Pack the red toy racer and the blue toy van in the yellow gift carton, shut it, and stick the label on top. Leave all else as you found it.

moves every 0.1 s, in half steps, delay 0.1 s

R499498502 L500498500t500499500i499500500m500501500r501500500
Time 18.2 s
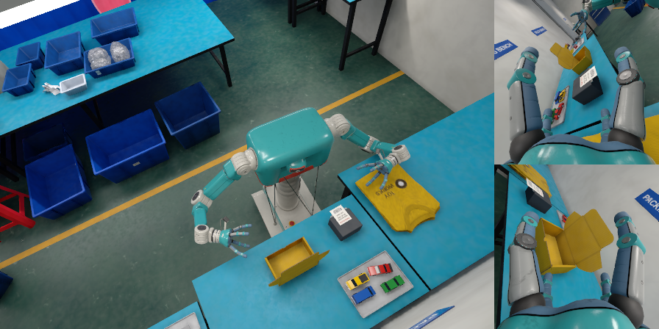C557 R465830355599507486486491401126t500427623i572500623m500572623r428500623e398864424 L617836432419507442442505581126t500573623i573500623m500427623r427500623e642880514

L518490499511492500500t500491500i491500500m500509500r509500500
L546478499527478503500t500488500i488500500m500512500r512500500
L571472497540468504500t500489500i489500500m500511500r511500500
L585474491546464505500t500491500i489500500m500511500r511500500
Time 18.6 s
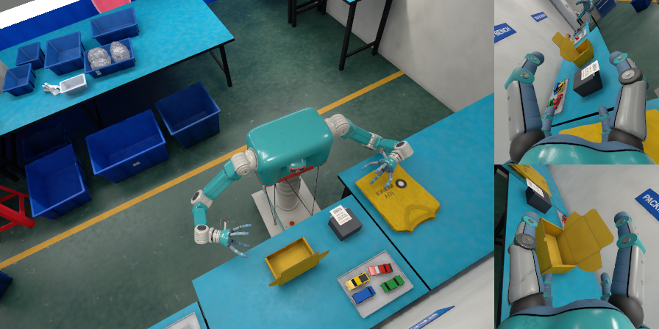C557 R465830355599507486486491401126t500427623i572500623m500572623r428500623e398864424 L624833432425514435434494575113t500563623i563500624m500437624r437500624e645876516

L595484483546462505500t500494500i489500500m500511500r511500500
L605498476543464506500t500495500i489500500m500511500r511500500
L610512470541466505500t500495500i496500500m500504500r504500500
L609522465538470504500t500494500i496500500m500504500r504500500
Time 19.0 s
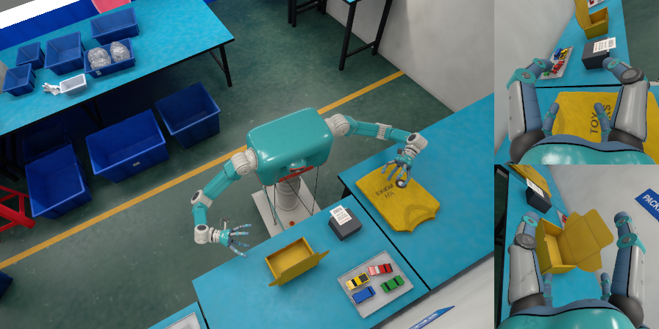C557 R465830355599507486486491401126t500427623i572500623m500572623r428500623e398864424 L646832427443535426418469548093t500555624i551500623m500449623r449500623e657860521

L608528464536472503500t500495500i500500499m500500499r500500499
L607530462533472504500t500496500i486500499m500514499r514500499
L608530463533472504500t500500499i498500500m500502500r502500500
L607530462534472502500t500498500i495500500m500505500r505500500
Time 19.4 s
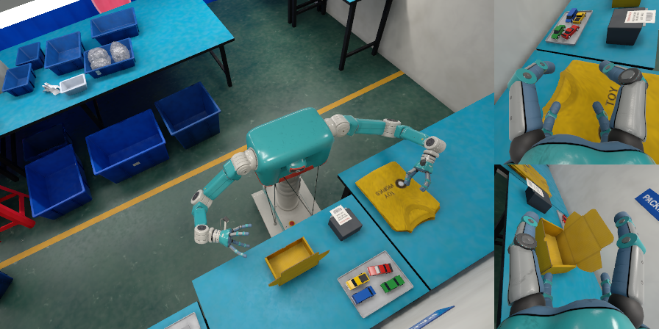C557 R465830355599507486486491401126t500427623i572500623m500572623r428500623e398864424 L671839419458554427412457519081t500550624i545500623m500455623r455500623e663846515

L607530462532472501500i504500500m500496500r496500500
L607530460532472501500t500498500
L599528463530476502500
L582522468525480502500
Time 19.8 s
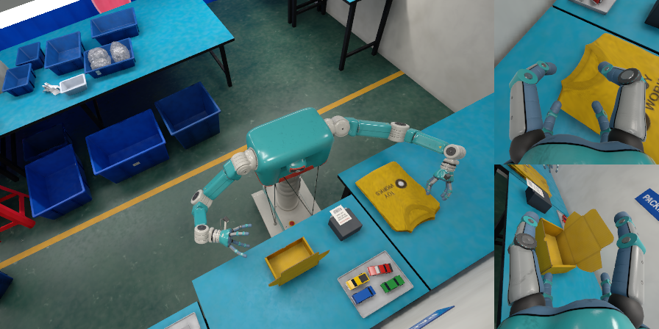C557 R465830355599507486486491401126t500427623i572500623m500572623r428500623e398864424 L695847410470571436412454490081t500548623i547500623m500453623r453500623e666835499

L548512480517486501500
L517502492
R499496502 L503500499
hold
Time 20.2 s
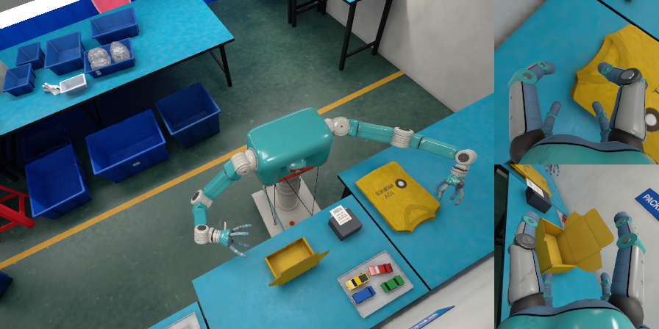C557 R465830355599507486486491401126t500427623i572500623m500572623r428500623e398864424 L704850407474577441414454478082t500548623i547500623m500453623r453500623e665827485

hold
B495500500
B482500500
B467500500
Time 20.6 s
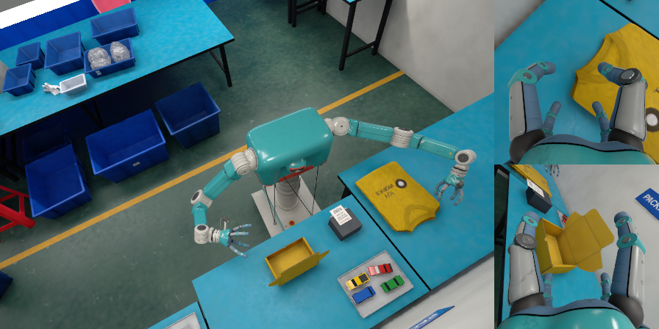C557 R464831356599507486486491401126t500427623i572500623m500572623r428500623e398863425 L703850408474577441414454478082t500548623i547500623m500453623r453500623e664827485

B458500500
B458500500
B466500500
B480500500
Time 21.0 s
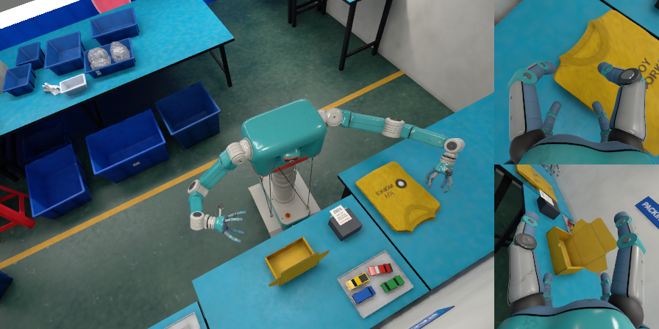C557 R457830373599507486486491401126t500427623i572500623m500572623r428500623e391863440 L696849425475576441414454478082t500548623i547500623m500453623r453500623e658827501

B493500497
B501500489
B505500476
L497496501 B507499464
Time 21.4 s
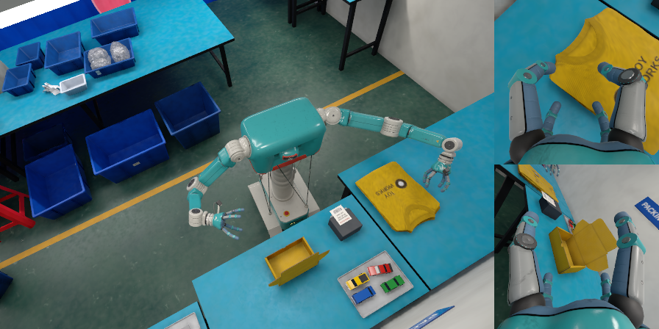C557 R455830376598507484484491402126t500427623i572500623m500572623r428500623e389864445 L694850423473577441413454480082t500548623i547500623m500453623r453500623e656827503

R497498503 L496496498 B509498455
B512497446
L499498497 B515495439
R498498499 B516494437
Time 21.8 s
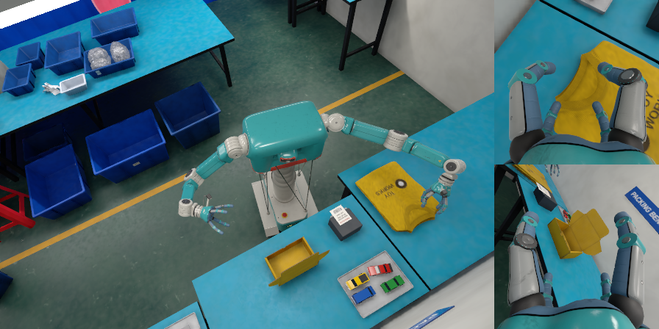C557 R436830383595507469469491405126t500427623i572500623m500572623r428500623e384864459 L681850392465576446411454494082t500548623i547500623m500453623r453500623e656828480

B516492439
B516489440
B517487441
L498498499 B518485443
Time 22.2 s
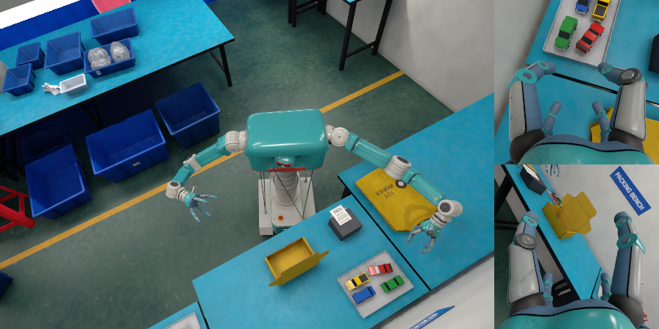C557 R412830398584507447448491415126t500427623i572500623m500572623r428500623e379863485 L651850348453576456412454515082t500548623i547500623m500453623r453500623e649827440

B518483447
B518481451
B517479458
B515477466
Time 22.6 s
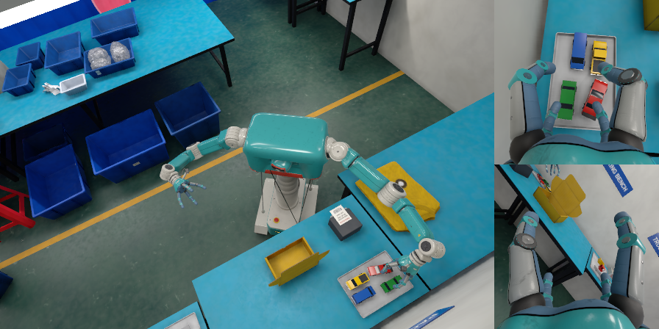C557 R394830415571507430430491429126t500427623i572500623m500572623r428500623e381863508 L617850315444576467418454534082t500548623i547500623m500453623r453500623e634827404

B513475475
L501496503 B510474485
R501498498 B507473495
L505496502 B504472504
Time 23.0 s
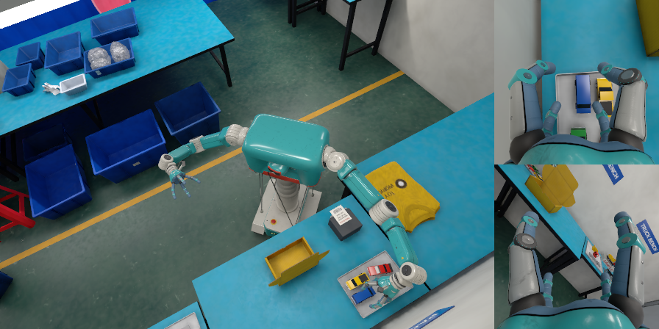C557 R385831424562507422422491437126t500427623i572500623m500572623r428500623e384863521 L594850299441577475422455543082t500548623i547500623m500453623r453500623e620828383

L505496504
hold
hold
L501496503
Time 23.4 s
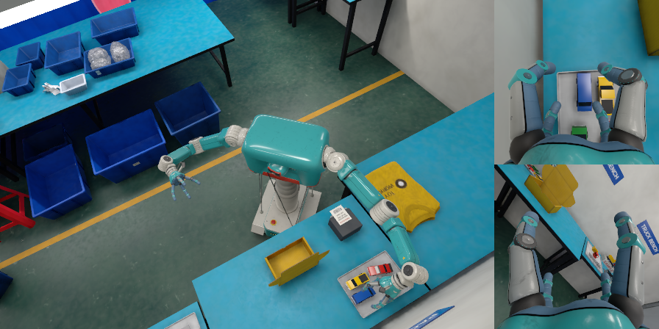C557 R386830422563507423423491437126t500427623i572500623m500572623r428500623e383863519 L597850299441577474422454542082t500548623i547500623m500453623r453500623e621828383

hold
hold
L485520504 B500500500
L469544506500498500500
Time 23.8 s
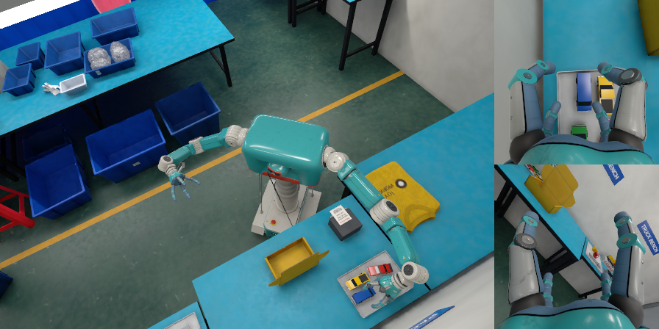C557 R386830422563507423423491436126t500427623i572500623m500572623r428500623e383863518 L597850299441576473422455542082t500548623i547500623m500453623r453500623e621828383

L467552505
L478544506500498500500
L486538502
R501498503 L493534501
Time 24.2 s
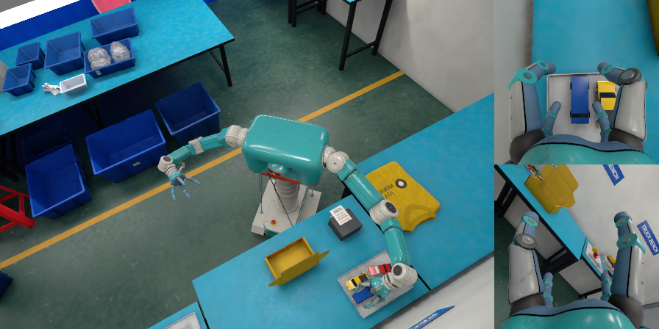C557 R386830422563507423423491436126t500427623i572500623m500572623r428500623e383863518 L591861300442577473421455541082t500548623i547500623m500453623r453500623e622835386

L497530501
L499526502
L502514501
L502502501
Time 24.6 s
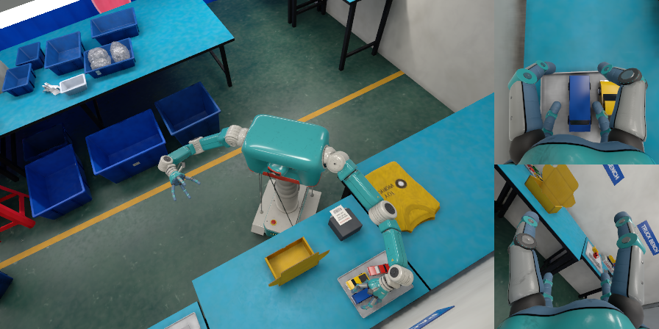C557 R386830422563507423423491436126t500427623i572500623m500572623r428500623e383864518 L590868300442577473421455541082t500548623i547500623m500453623r453500623e622838386

hold
hold
hold
hold
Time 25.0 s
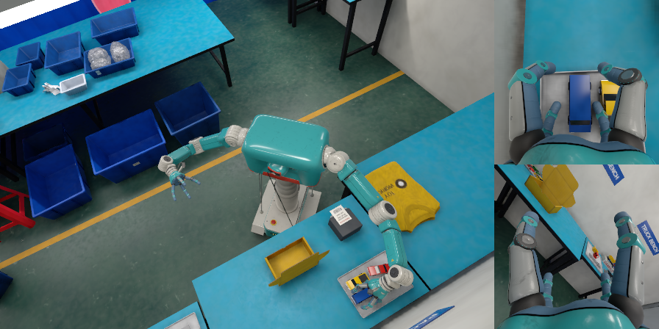C557 R386830422563507423423491436126t500427623i572500623m500572623r428500623e383864518 L590868300442577473421455541082t500548623i547500623m500453623r453500623e622839386

L501494503
hold
hold
hold
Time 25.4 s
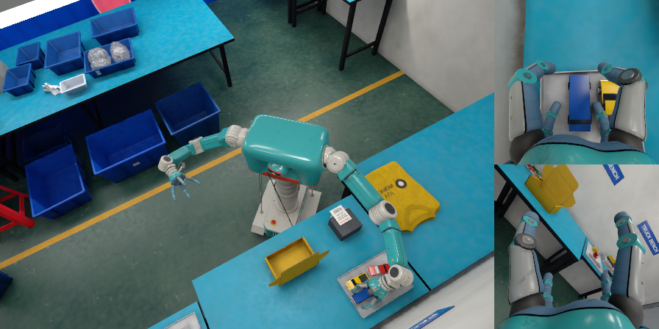C557 R386830422563507423423491436126t500427623i572500623m500572623r428500623e383864518 L590868301442577473421455541082t500548623i547500623m500453623r453500623e623839386

L501502503t500491500i491500500m500509500r509500500
L502506505t500488500i488500500m500512500r512500500
L503506508t500488500i488500500m500512500r512500500
R500496500 L507504510t500488500i488500500m500512500r512500500
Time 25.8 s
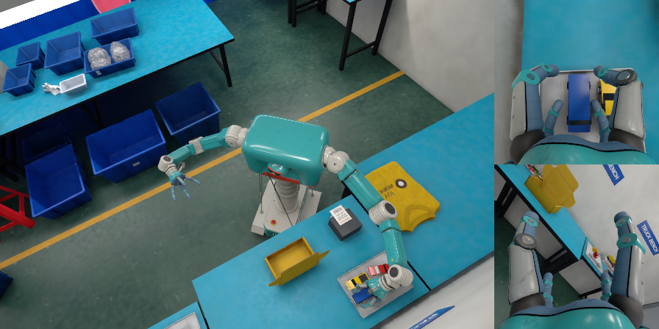C557 R386830422563507423423491436126t500427623i572500623m500572623r428500623e383864518 L590869301442577473421455541065t500539623i540500623m500460623r460500623e623839387

L507502510t500497500i496500500m500504500r504500500
L504502506t500493498i489500498m500511498r511500498
Lt500488496i482500494m500518494r518500494
L501494503t500485495i479500493m500521493r521500493
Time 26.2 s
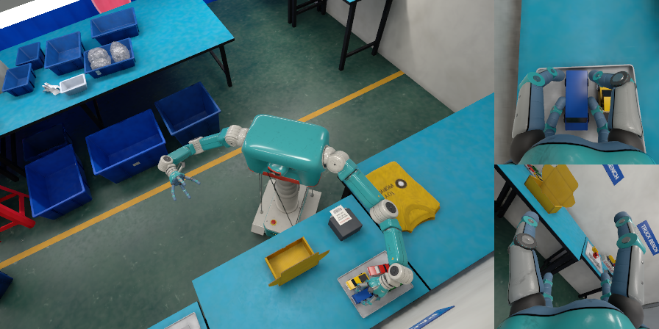C557 R386830422563507423423491437126t500427623i572500623m500572623r428500623e383863518 L591870302442577473421455541049t500531622i530500622m500468623r468500623e625840388

L501474503i485500495
L501448503t500507503i510500504m500500501r500500501
L498426505m500500501r500500501
L495414515r501500501
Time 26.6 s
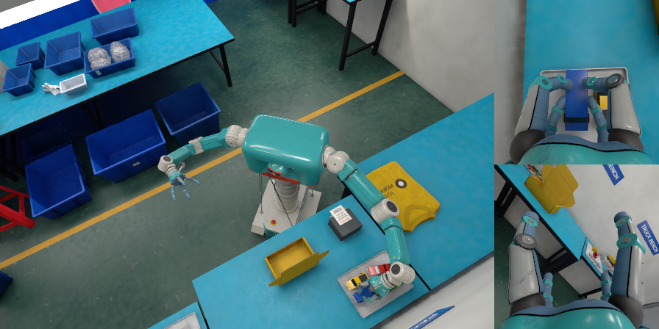C557 R386830422563507423423491437126t500427623i572500623m500572623r428500623e383863518 L591863303442577473421455541040t500523621i519500620m500469623r469500623e625838388

L488424547
R501498503 L477442582501500498500m500503500r503500500e556498551
L469460604r504500499
L466468612501500498500m500504499
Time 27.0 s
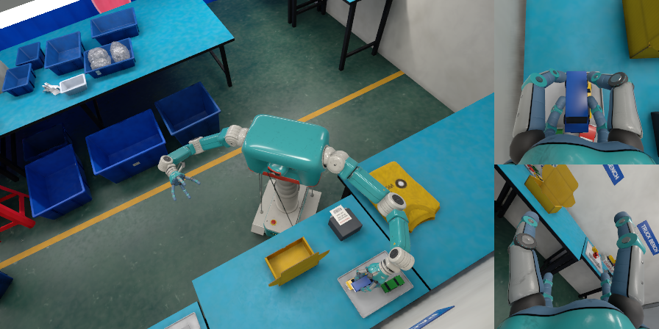C557 R386830422563507423423491436126t500427623i572500623m500572623r428500623e383863518 L587849315443577473420455541048t500529623i529500623m500468624r468500624e632833393

L465472614503500499500m500505499r505500499
L465472614503500499500
L463472613501500498500m500505499r505500499e537486556
L460472611501498498500
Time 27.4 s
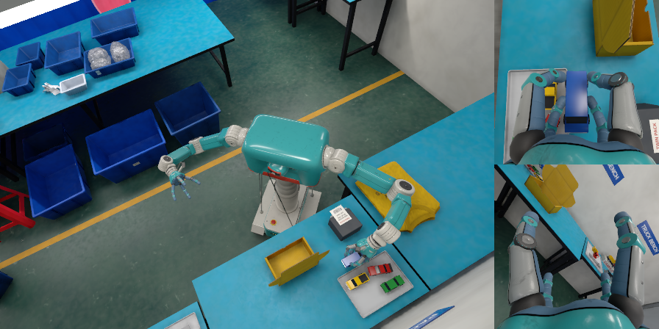C557 R386830422563507423423491436126t500427623i572500623m500572623r428500623e383863518 L580843340444579473419457540047t500529623i529500623m500469624r469500624e645830408

L443476599503488499500m500506498r506500498
L426482579503480499500
L426490544500476500500m500507498
L435498513500474500500
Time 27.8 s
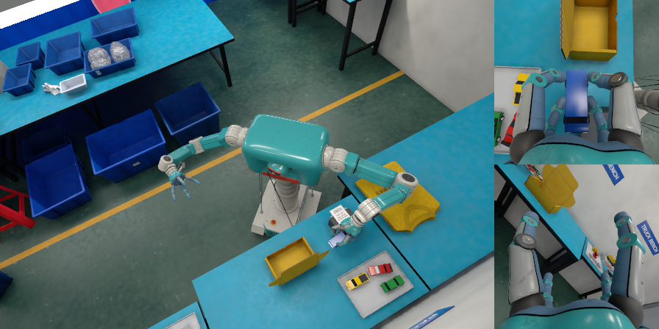C557 R386830423563507423423491437126t500427623i572500623m500572623r428500623e383863518 L566839359448579468415458531047t500529623i529500623m500469623r469500624e649825414

L442500498502474501500r506500498e476454461
Re498500499 L443500497501474503500r507500498e463500440
L436504491499468502500m500507498e442548413
L426504485497462501500e415556395
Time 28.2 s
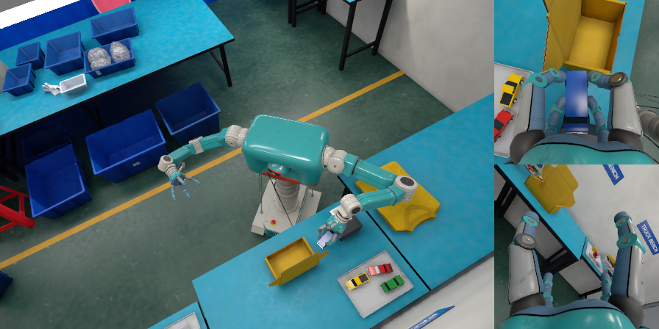C557 R386830423563507423423491437126t500427623i572500623m500572623r428500623e383864518 L553840358456579458411457513047t500529623i529500623m500469623r470500623e644817406

L419504480497458501500m500508498r507500498e395534397
L417504474500452500500e381514404
L420506469497444501500r508500498
L426508465497442501500m500508498e372494433
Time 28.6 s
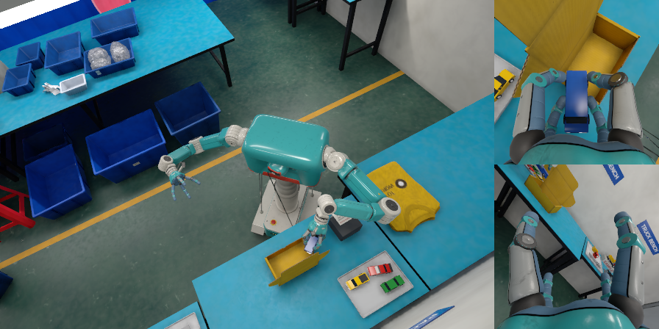C557 R386830423563507423423491437126t500427623i572500623m500572623r428500623e383863519 L536842353472579445411457483046t500529623i529500623m500470623r470500623e622825384

L432508461497442501500m500509498e386464452
L439508460496440500500e389452464
L442510459496440500500e393450475
L442512459497442501500r509500498e393448485
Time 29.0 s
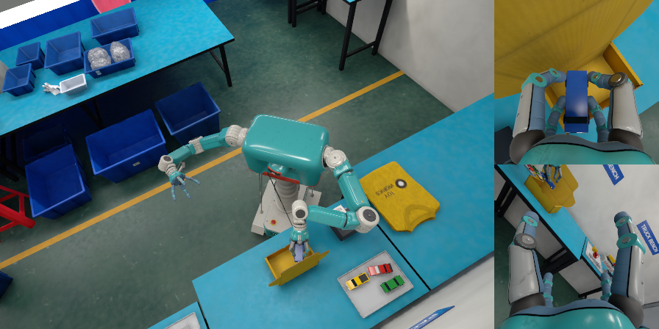C557 R386830423563507423423491437126t500427623i572500623m500572623r428500623e383863519 L522844344499578437428456447046t500529623i529500623m500470624r470500623e596820372

L444510458497444501500m500509497e391450495
L448510460497446501500e395458504
L454510465499452502500e404468510
L474502480499472502500m500509497r510500497
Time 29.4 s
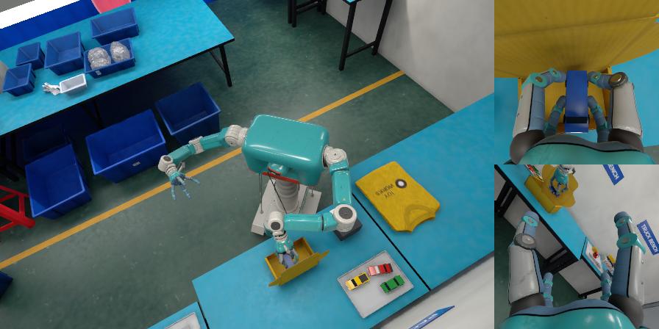C557 R385830422563507423423491437126t500427623i572500623m500572623r428500623e383863519 L510847334525577441456455423046t500529623i529500623m500470623r469500624e572809371

hold
hold
hold
L495524502r511500497e496496500
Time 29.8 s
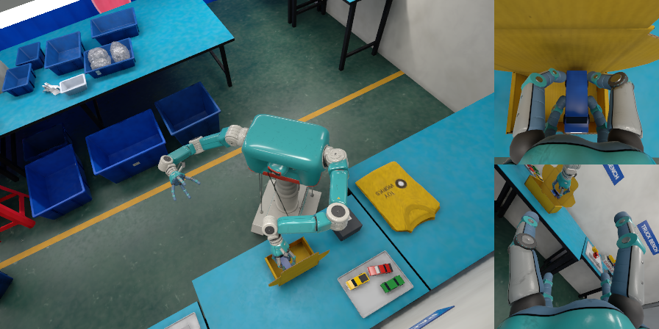C557 R386830422563507423423491437126t500427623i572500623m500572623r428500623e383863519 L508848333529577443462454419046t500529623i529500623m500470623r470500623e564807372

L493550501m500510497e487506501
L496560500
L499558502500500500500
L501560503
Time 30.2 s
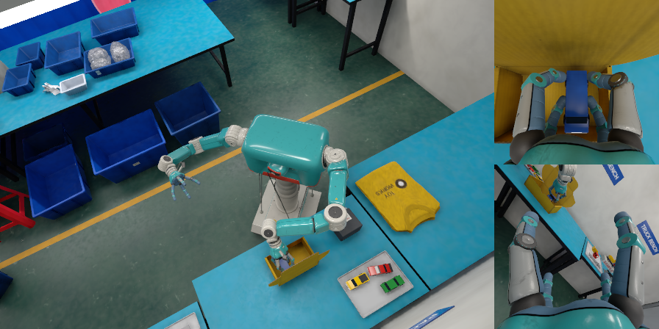C557 R386830422563507423423491437126t500427623i572500623m500572623r428500623e383863518 L507859333529577443462454419046t500529623i529500623m500470623r470500623e563809372

L499552502
L501540503r511500496
L502526501r512500496
L502510501
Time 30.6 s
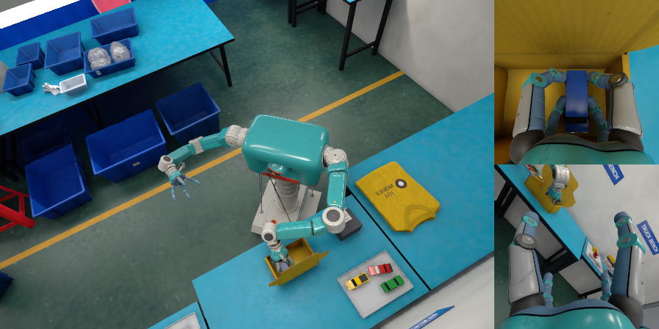C557 R386830422563507423423491437126t500427623i572500623m500572623r428500623e383863519 L507870333530577443462455419046t500529623i529500623m500470623r470500623e562816371

hold
Lm500511497
hold
Lt500505500i505500500m500506498r506500498
Lt500513500i513500500m500496499r496500499
Lt500515500i515500500m500490499r491500499
Li512500500m500488500r488500500
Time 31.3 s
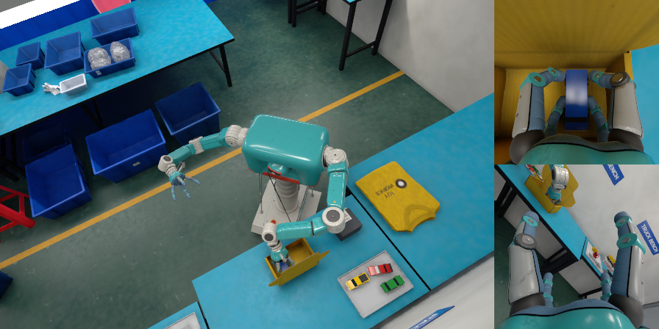C557 R386830423563507423423491437126t500427623i572500623m500572623r428500623e383863519 L507870333530576443462454420051t500534623i533500623m500470623r470500622e562816371

Lm500486500r487500500
Lm500490501r489500501
Lr494500501
hold
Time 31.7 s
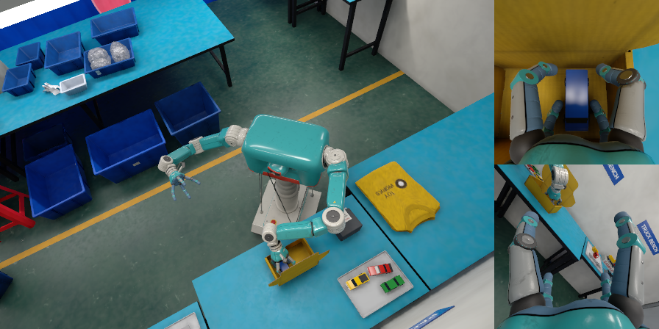C557 R386830422563507423423491437126t500427623i572500623m500572623r428500623e383863519 L507871333530577443462455419074t500545623i544500623m500457622r458500622e562817371

L499494502
L498476504
L498454505
L497430507
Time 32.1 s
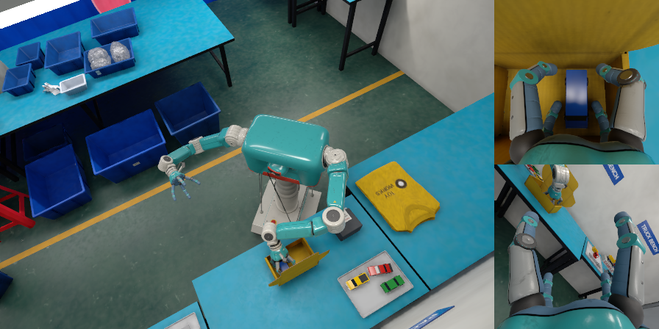C557 R386830422563507423423491437126t500427623i572500623m500572623r428500623e383863519 L507868333530577443462455419077t500545623i545500623m500455623r455500623e562816371

L499416513500502500500e505444504
L505414518500512500500e519430506
L516428524500524500500e544440504
L533454530500538500500
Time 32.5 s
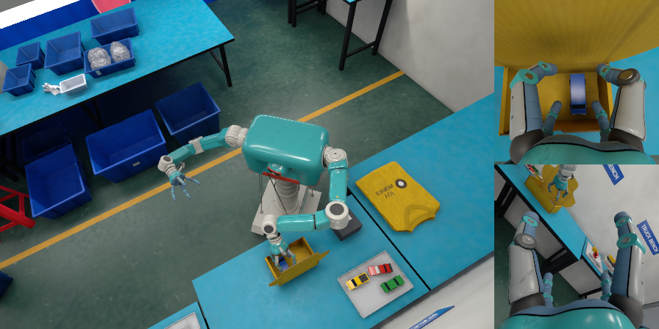C557 R385830422563507423423491437126t500427623i572500623m500572623r428500623e383863518 L507851336526577441457454422077t500545623i545500623m500455623r455500623e564804372

L543478532500548500500
L546488534500554500500
L547490536502556501500
L547492536502556501500e612504519
